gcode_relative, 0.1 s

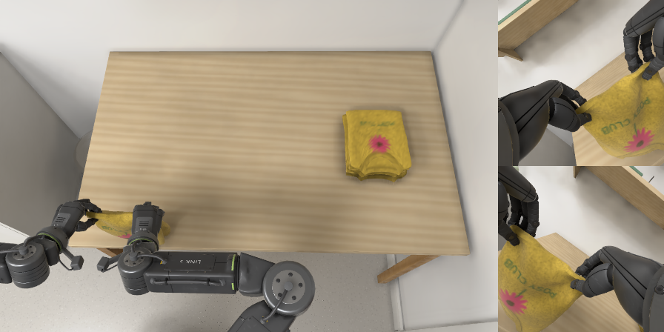R 481 -63 1035, 31 17 -94, 95 4 32, 3, tips 15 32 104, 19 48 107, 4 47 105, -12 41 103, -23 41 92. L 481 63 1035, 30 -18 -94, -95 5 -31, 3, tips 16 -33 104, 22 -48 106, 3 -48 105, -11 -43 103, -23 -43 92. Base. Camera 221 -361 1952, 40 6 -91, 6 -100 -4

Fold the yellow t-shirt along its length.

T1 G91 G1 X0.0 Y0.0 Z0.0 A0.0 B0.0 C0.0 S0.0
T2 G91 G1 X0.0 Y0.0 Z0.0 A0.0 B0.0 C0.0 S0.0
T2 M100 (index) -0.1 1.1 0.7
